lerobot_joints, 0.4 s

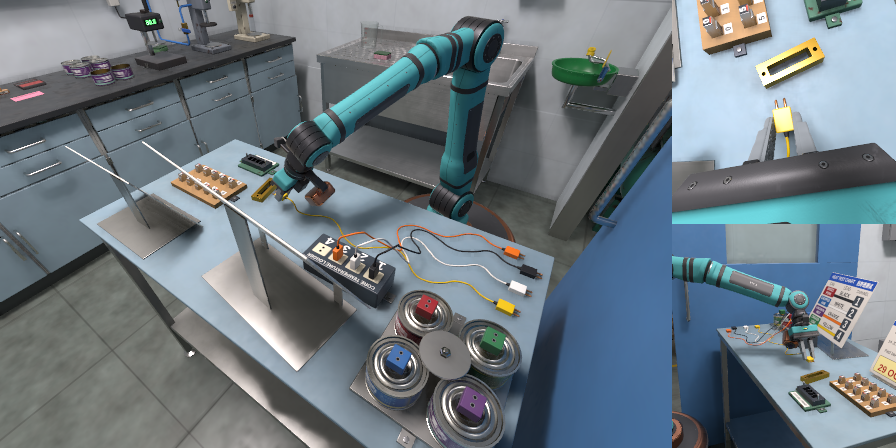R joints 5 6 103 -33 63 -98, 734 -166 48, 15 -50 -85, -96 -28 0, 24. Base. Camera 1059 502 584, -45 -59 -67, -78 63 -2
{"j1.pos": 4.9, "j2.pos": 5.9, "j3.pos": 103.0, "j4.pos": -33.0, "j5.pos": 62.7, "j6.pos": -97.6, "grip.pos": 22, "forward.pos": 0.0, "left.pos": 0.0, "turn_left.pos": 0.0}

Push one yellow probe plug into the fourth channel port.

{"j1.pos": 6.4, "j2.pos": 7.5, "j3.pos": 89.3, "j4.pos": -8.5, "j5.pos": 79.6, "j6.pos": -111.2, "grip.pos": 0, "forward.pos": 0.1, "left.pos": 0.0, "turn_left.pos": 0.0}
